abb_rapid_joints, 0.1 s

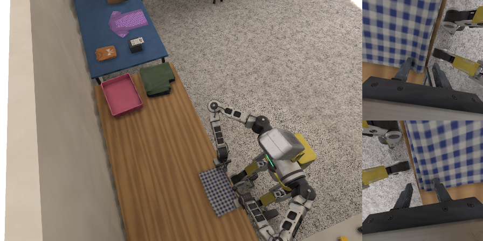R joints 94 50 -119 130 -103 63 -9, 304 -152 797, -2 12 -99, 100 2 -2, 50. L joints 99 37 -123 130 -103 58 6, 299 104 797, -1 -12 -99, -100 -4 1, 50. Torso joints 352. Base. Camera 682 345 2393, -13 -51 -85, -94 33 -5
T_ROB_R: MoveAbsJ [94.5,49.8,-118.8,130.4,-102.6,62.5,-9.2], vmax, fine, tool0;
T_ROB_R: g_MoveTo 49.7;
T_ROB_L: MoveAbsJ [98.5,37.0,-122.7,129.5,-102.8,57.6,5.7], vmax, fine, tool0;
T_ROB_L: g_MoveTo 49.6;
Set_torso [352.1];
Set_base [0.0,0.0,0.0];

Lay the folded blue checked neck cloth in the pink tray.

T_ROB_R: MoveAbsJ [94.2,49.7,-118.8,129.7,-102.0,62.2,-10.1], vmax, fine, tool0;
T_ROB_R: g_MoveTo 43.7;
T_ROB_L: MoveAbsJ [98.4,37.0,-122.7,129.2,-102.7,57.5,5.4], vmax, fine, tool0;
T_ROB_L: g_MoveTo 43.6;
